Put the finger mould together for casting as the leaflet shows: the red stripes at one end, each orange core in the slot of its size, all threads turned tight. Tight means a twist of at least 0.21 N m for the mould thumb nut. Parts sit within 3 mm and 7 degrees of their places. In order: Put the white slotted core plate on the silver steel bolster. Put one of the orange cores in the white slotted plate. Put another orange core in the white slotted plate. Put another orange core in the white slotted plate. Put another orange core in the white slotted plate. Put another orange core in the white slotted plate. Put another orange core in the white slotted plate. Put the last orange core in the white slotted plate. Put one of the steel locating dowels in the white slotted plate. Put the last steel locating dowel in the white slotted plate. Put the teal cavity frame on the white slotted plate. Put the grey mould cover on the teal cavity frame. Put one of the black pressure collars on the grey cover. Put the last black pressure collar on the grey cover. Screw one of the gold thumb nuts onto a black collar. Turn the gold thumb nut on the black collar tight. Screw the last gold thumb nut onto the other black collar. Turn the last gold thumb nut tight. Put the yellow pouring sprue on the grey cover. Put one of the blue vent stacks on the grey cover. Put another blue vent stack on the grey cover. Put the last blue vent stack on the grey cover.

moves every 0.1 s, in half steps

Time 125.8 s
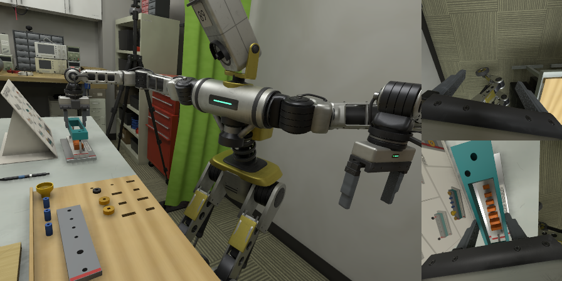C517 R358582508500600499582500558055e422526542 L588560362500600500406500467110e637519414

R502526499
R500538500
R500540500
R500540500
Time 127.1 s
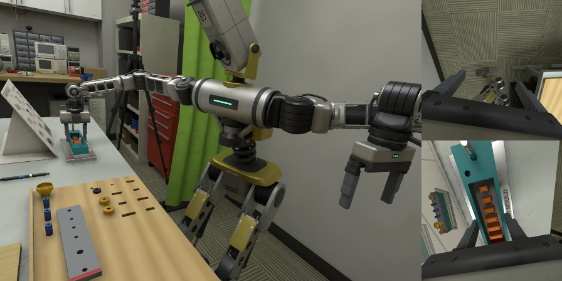C517 R358597508500600500582500558055e421527540 L588560362500600500406500467110e637519414

hold
hold
hold
R502490499
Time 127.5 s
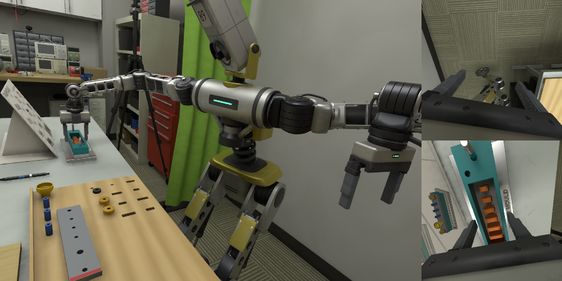C517 R358597508500600500582500558066e421527540 L588560362500600500406500467110e637519414

R502474499
R510460483
R524456453
R537466427500500500506
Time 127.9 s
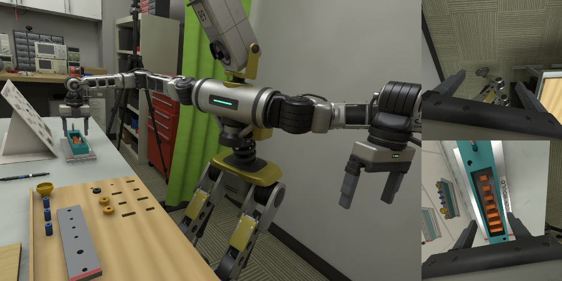C517 R361589502500600500582500557069e421526541 L588560362500600500406500467110e637519414

R547482411
R550494406
R551500404
R551504402
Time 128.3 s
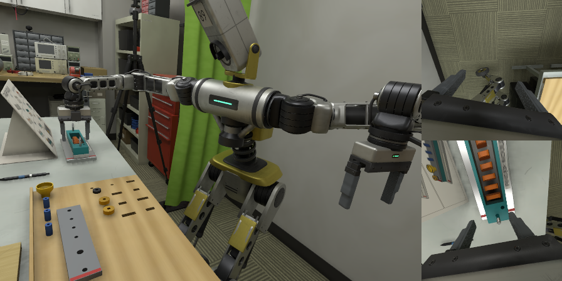C517 R372588482500600500582500557072e419528538 L588560362500600500406500467110e637519414

R551506402
R551506402
R553504403
R553504403
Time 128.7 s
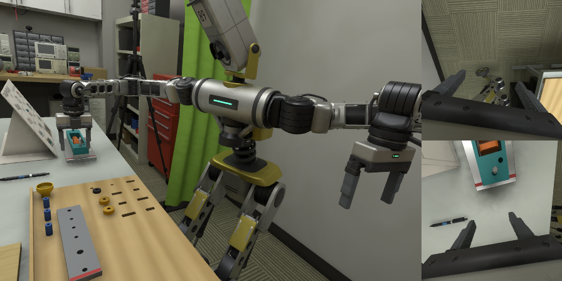C517 R383589461500600500582500557072e413534528 L588560362500600500406500467110e637519414

R551504404e472522431
R551504402
R551504402
R551506404
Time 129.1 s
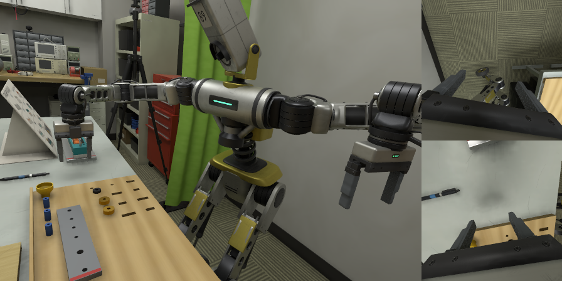C517 R394590440500600500582500557072e408539513 L588560362500600500406500467110e637519414

R551506404
R551504404500498500500
R551504404
R551504404
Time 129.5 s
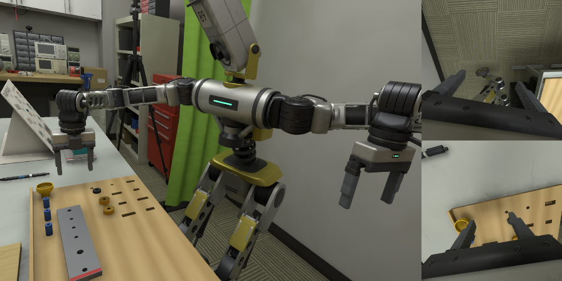C517 R404590419500600500581500558072e406543494 L588560362500600500406500467110e637519414

R551504404
R551506404
R551506402
R551504402
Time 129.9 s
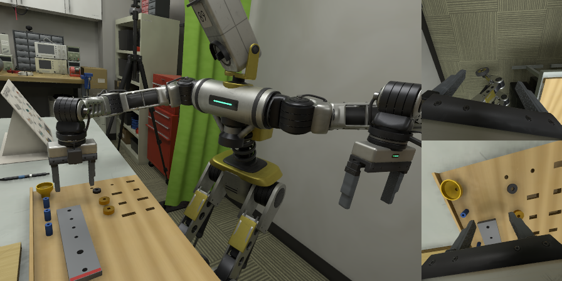C517 R415592399500600500581500558072e409545473 L588560362500600500406500467110e637519414

R551504404
R552504406
R550506406
R547512411
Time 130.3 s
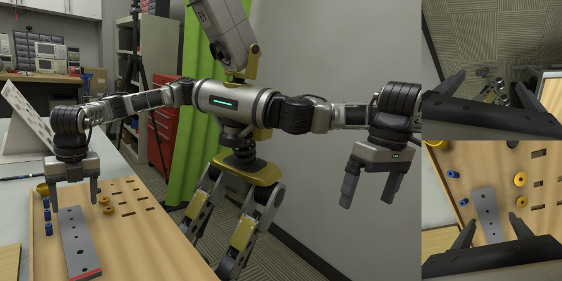C517 R426593378500600500581500558072e419545452 L588560362500600500406500467110e637519414

R543520419
R534526436
R520530461
R507524481
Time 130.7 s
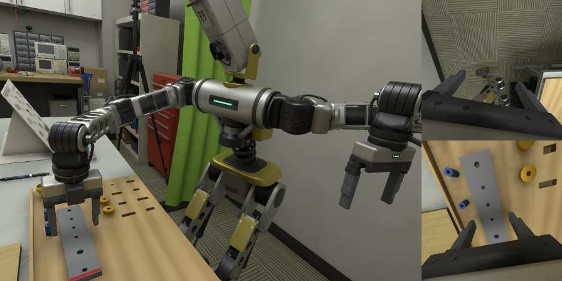C517 R432598367500600500581500558072e431544439 L588560362500600500406500467110e637519414

R502512493
hold
hold
hold
hold
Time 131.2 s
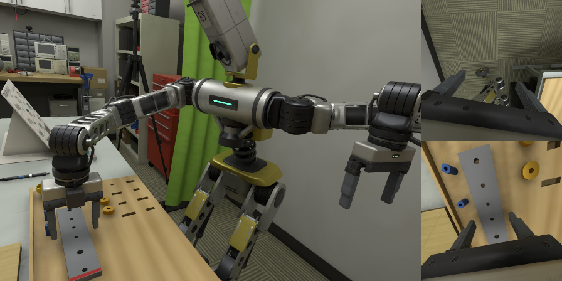C517 R432599366500600500581500558072e431545439 L588560362500600500406500467110e637519414

R500510500
R501520502500498500500
R501524502
R500522500
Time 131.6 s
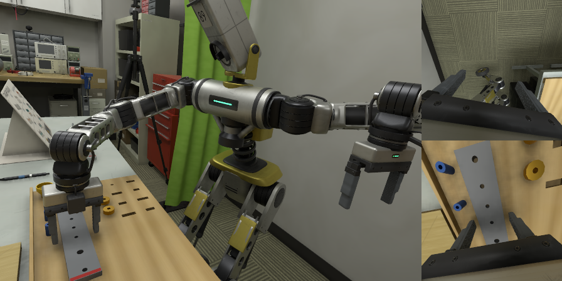C517 R432602367500600500581500559072e432546439 L588560362500600500406500467110e637519414

R499516498
R500508500
hold
R500502500500500500472
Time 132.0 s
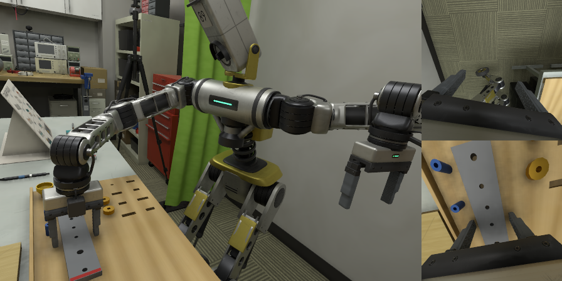C517 R432604367500600500581500559072e432547439 L588560362500600500406500467110e637519414

hold
R500500500
hold
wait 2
R499482502
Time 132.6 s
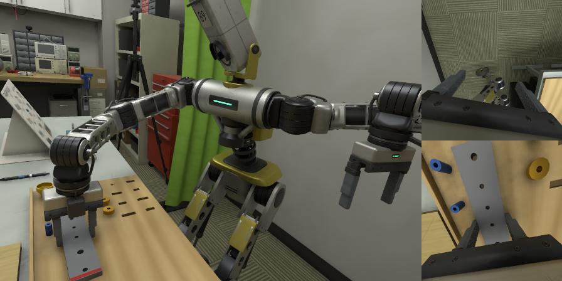C517 R432605367500600500581500559056e432547439 L588560362500600500406500467110e637519414

R496462507
R485442527
R471436552
R459446574
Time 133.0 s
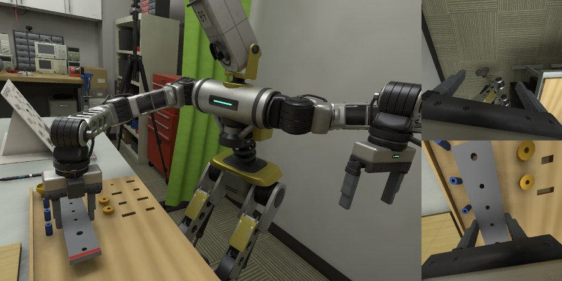C517 R429595372500600499581501559056e425544445 L588561362500600500406500467110e637519414

R453462589
R449476596
R449484598
R449488598
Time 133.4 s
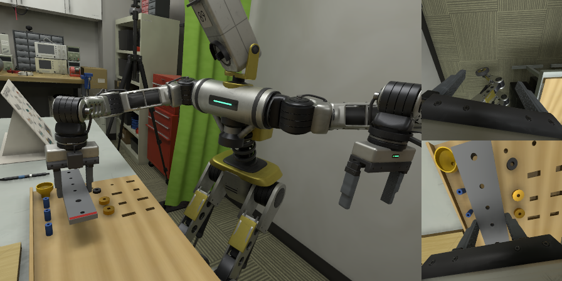C517 R419588392500600499581501559056e412543463 L588560362500600500406500467110e637519414

R448490600e467506595
R448490600502502499500e474502597
R447490599
R447488597
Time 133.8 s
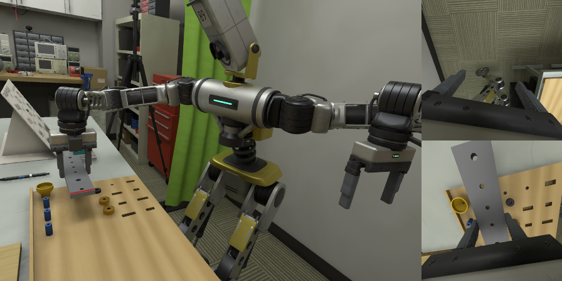C517 R408586413500600500581501558056e406543484 L588560362500600500406500467110e637519414

R449488598
R449490598
R449490598
R447488597
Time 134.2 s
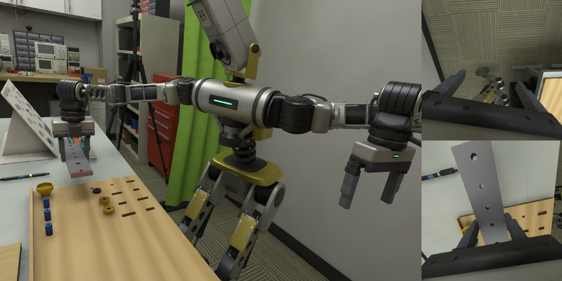C517 R397584434500600500581500558056e406540505 L588560362500600500406500467110e637519414

R447488597
R449488596
R449490598
R449488598
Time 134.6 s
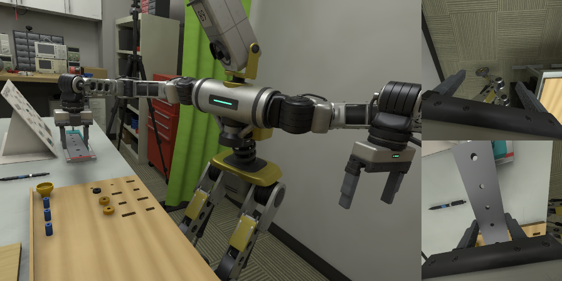C517 R386582454500600500581500558056e410535522 L588560362500600500406500467110e637519414

R449488598
R449488596
R447488597
R447488597
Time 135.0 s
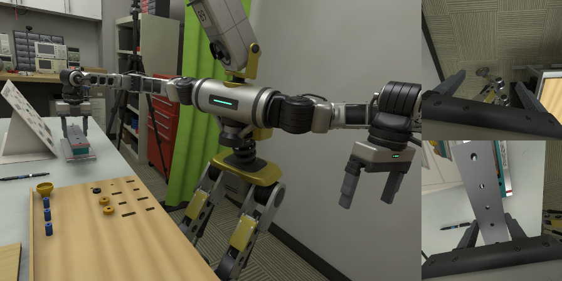C517 R375580475500600500581500558056e416529534 L588560362500600500406500467110e637519414

R449488598
R451490595
R452494593500502500500
R452502587
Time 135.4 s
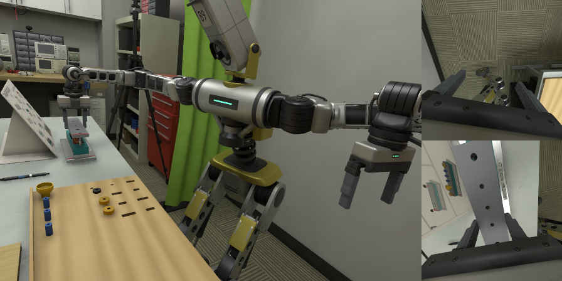C517 R365578496500600500582500558056e421526541 L588560362500600500406500467110e637519414

R458510579
R472518554
R484522530
R493516512
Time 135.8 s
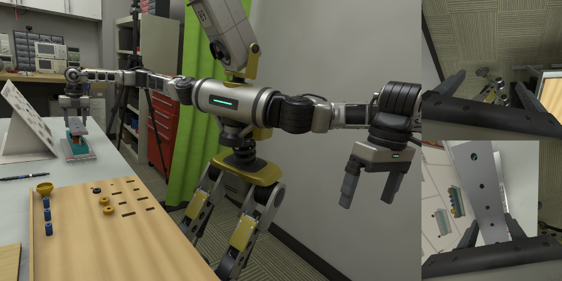C517 R358581508500600500582500558056e422525542 L588560362500600500406500467110e637519414

hold
hold
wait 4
R500502500
R500506500
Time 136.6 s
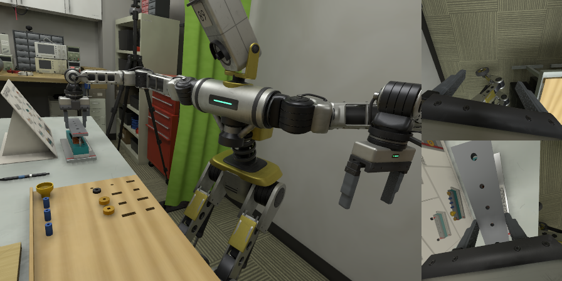C517 R358582508500600500582500558056e422525542 L588560362500600500406500467110e637519414

R500508500
R501510498
R501510498
R500510500
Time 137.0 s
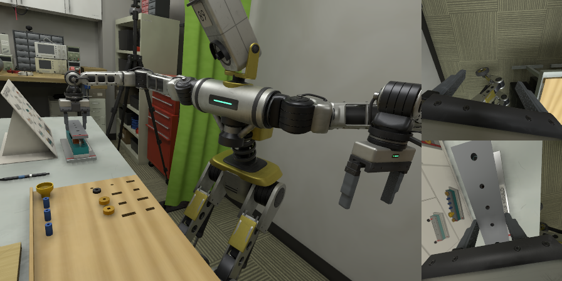C517 R358585508500600500582500558056e422525542 L588560362500600500406500467110e637519414

R500510500
R500510500
R500508500
R500508500
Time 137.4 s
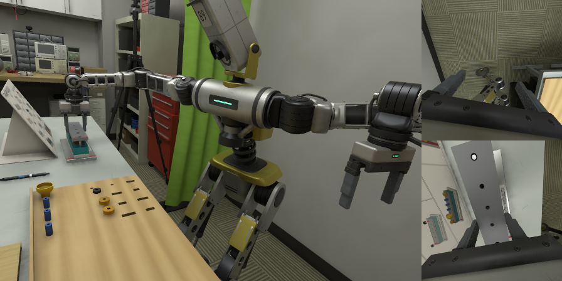C517 R358587508500600500582500558056e422525542 L588560362500600500406500467110e637519414

R500510500
R500510500
R500510500
R500510500
